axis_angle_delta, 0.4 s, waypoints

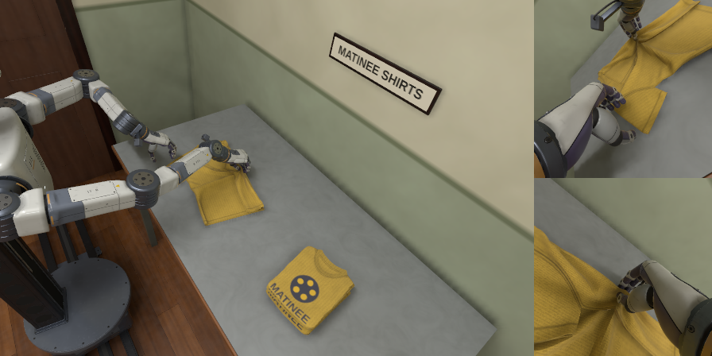R 810 3 41, 19 2 -98, 98 11 19, 0, tips 16 43 122, 21 58 125, 4 58 124, -12 55 122, -28 57 110. L 517 137 83, 0 -1 -100, -100 0 0, 57, tips 15 -10 124, 21 -83 126, 4 -83 125, -13 -83 122, -28 -86 109. Base. Camera 391 -936 1026, 36 60 -71, 89 -44 8

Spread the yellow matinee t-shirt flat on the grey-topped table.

right position: 0.2 0.0 -0.1; rotation: 0.41 -0.82 -0.39 0.2; gripper: 0.0; thumb: 0.0 0.7 -0.2; index: -0.1 -0.7 -0.2; middle: 0.0 -0.2 -0.1; ring: 0.0 -0.1 0.0; little: 0.0 -0.1 0.0
left position: 0.0 0.0 0.0; gripper: 5.8; thumb: 0.0 0.0 0.0; index: 0.0 0.0 0.0; middle: 0.0 0.0 0.0; ring: 0.0 0.0 0.0; little: 0.0 0.0 0.0
base: 0.0 0.0 0.0
